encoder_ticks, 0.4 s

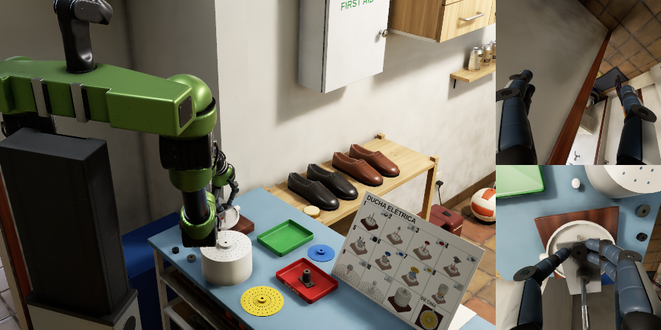R joints -20 17 90 -30 -81 -131, 594 -89 1001, -1 0 -100, -85 52 1, 24, tips 0 -22 145, 12 19 146, -12 20 147. L joints 41 36 77 -30 -114 -46, 531 686 1112, 33 34 -88, -94 6 -33, 126, tips 0 75 145, 12 -74 147, -12 -74 147. Torso joints 772. Base. Camera -994 -765 2129, 82 30 -49, 34 -94 -2
1819,2240,3067,1704,1127,561,24,0,-22,145,12,19,146,-12,20,147,2514,2462,2920,1707,752,1524,126,0,75,145,12,-74,147,-12,-74,147,772,0,0,2048

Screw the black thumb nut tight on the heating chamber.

1852,2204,3117,1879,1250,253,18,0,-18,146,12,19,146,-12,17,147,2514,2463,2918,1707,753,1525,126,0,75,145,12,-74,147,-12,-74,147,772,0,0,2048
